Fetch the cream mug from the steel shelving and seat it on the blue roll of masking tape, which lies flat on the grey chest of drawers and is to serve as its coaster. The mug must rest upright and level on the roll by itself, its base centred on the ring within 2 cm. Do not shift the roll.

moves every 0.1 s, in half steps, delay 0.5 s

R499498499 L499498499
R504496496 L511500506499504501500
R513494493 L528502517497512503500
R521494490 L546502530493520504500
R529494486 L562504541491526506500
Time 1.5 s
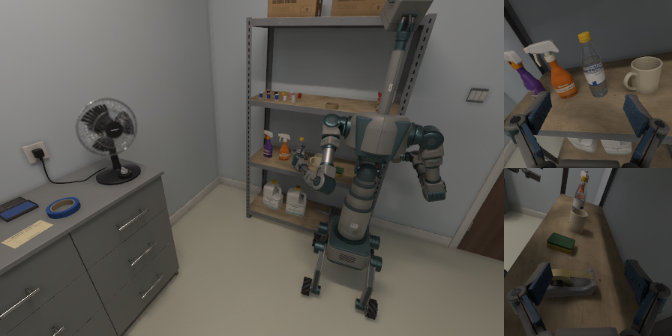C529 R721677628417523550541466584096e752683524 L583677635520517596592531475096e592660506

R534494481 L576504549491530508500
R537494475 L585504554489532511500
R539492465 L591502554487532513500
R540490455 L594498554483530514500
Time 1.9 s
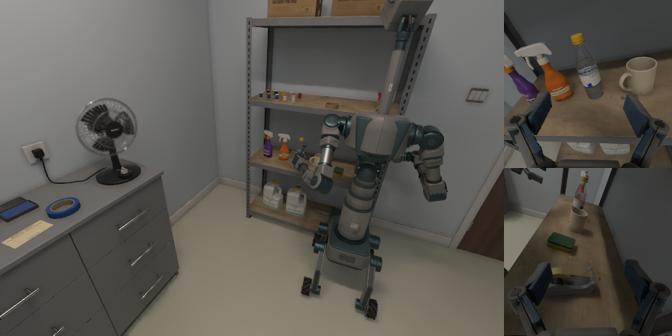C529 R723677627417523550541466584096e753682524 L588678638525519595590532469096e589660507

R539490445 L584498547479522515500
R535490438e505488451 L567502538471512517500
R531490434e501488449 L548506529467506515500
R529490433 L529508522464502515500
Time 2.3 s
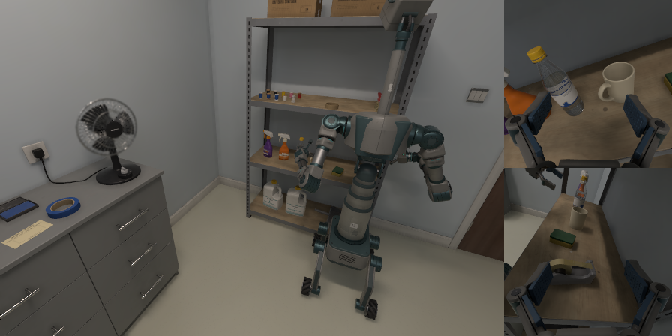C529 R732676622417523550541466584096e757680519 L607679651546530583576534445096e578671526

R527492433 L518512516464498515500
R522492431 L511514511464496512500
R522490431 L507516510464496512500
R521490432 L506516509463498511500
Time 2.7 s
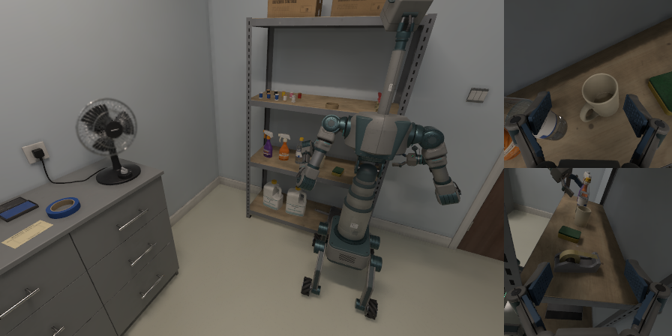C529 R740674609417523550541466584096e759677508 L623681660550551570566529431096e580682549

R518492438 L504514507466498508500
R515492444 L500514506470498507500
R512492449 L500510503476498507500
R509494455 L500506503482498504500
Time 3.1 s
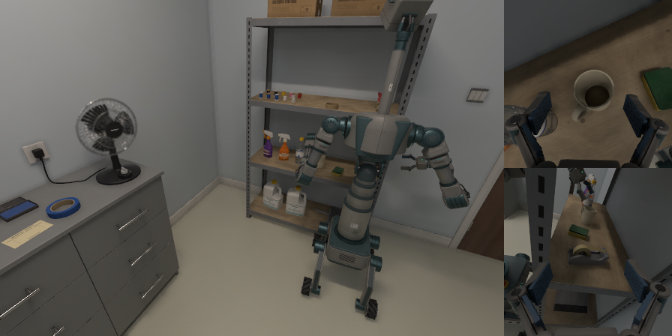C529 R746673594417523551542465584096e758673495 L626685663543572555566516426096e581685568

R509496463 L499502501490500501500
R508496470
R505496482 L499498499
R500496492 L499498499500500500500
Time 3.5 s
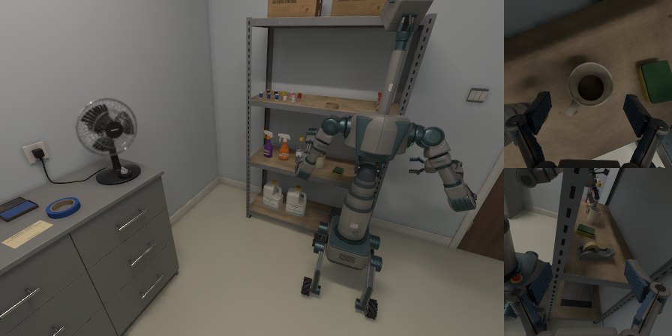C529 R750672583417523550541465584096e757670487 L627688665539583539566504425096e582685579

hold
hold
hold
hold
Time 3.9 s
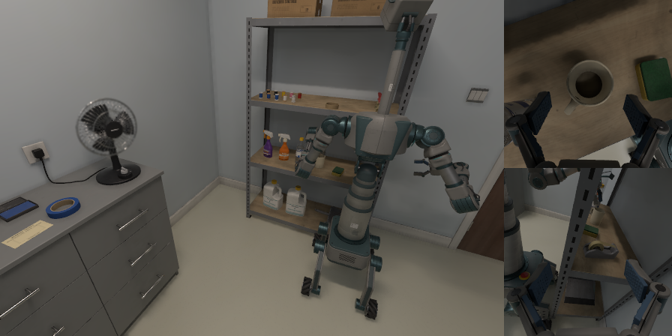C529 R752671576417523550541466584096e754667481 L627689665538586534566500425096e583684584

R497496497
R497494497
hold
L499496499
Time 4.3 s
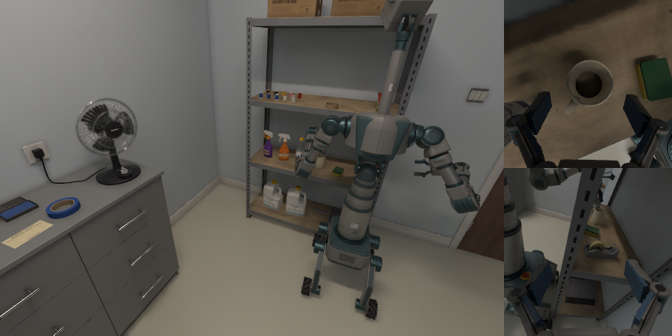C529 R752671576417523550541466584096e754667481 L627689665538586534566500425096e583684584

hold
hold
L499506499499500501500
L501520499
L507532502497500503500
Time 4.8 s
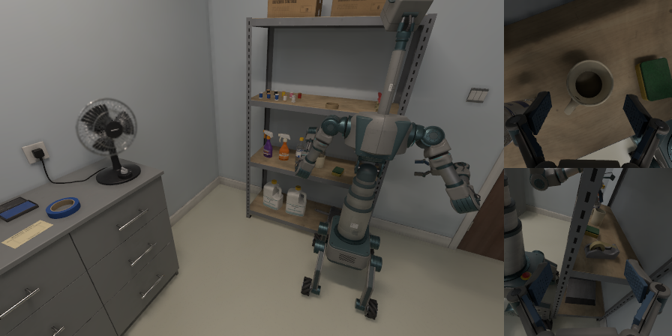C529 R752671576417523550541466584096e754667481 L627688665538586534566500425096e583684584

L510542504497500503500
L514546509
L515548510e507504493
L515544510501500501500
L513536510
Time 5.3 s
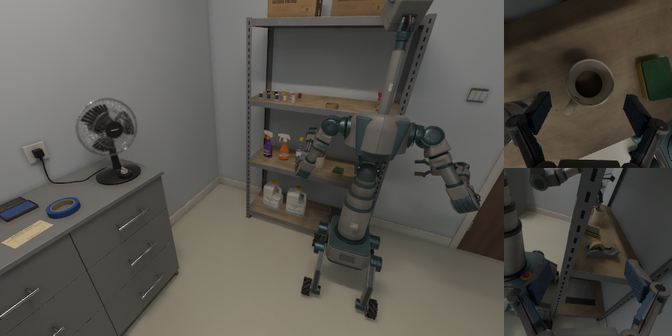C529 R752671576417523550541466584096e754667481 L627691665537587533566500425096e583684583

L510524507
L506514506
L503506503
L500502500
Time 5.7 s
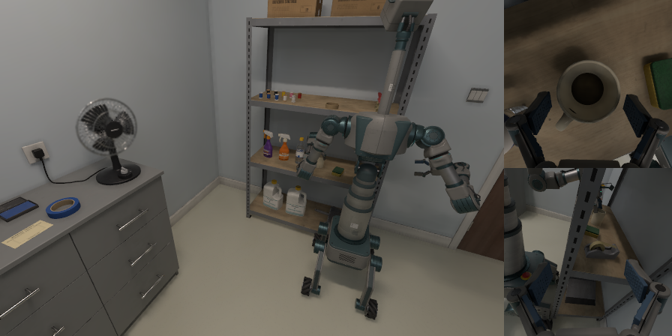C529 R752671576417523550541466584096e754667481 L631702667536588531566500425096e586685581

hold
L499498499500500500460
L499496499500500500460
L499496499500500500460
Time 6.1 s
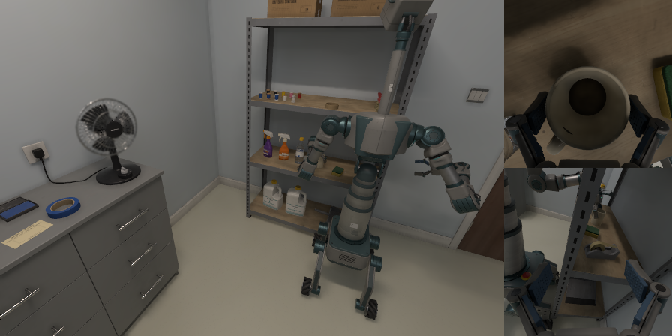C529 R752671576417523550541466584096e754667481 L633707669535588532566500425096e587686581

L497498500500500500460
L499498499500500500490
L499492499500500500490
L499480499500500500490
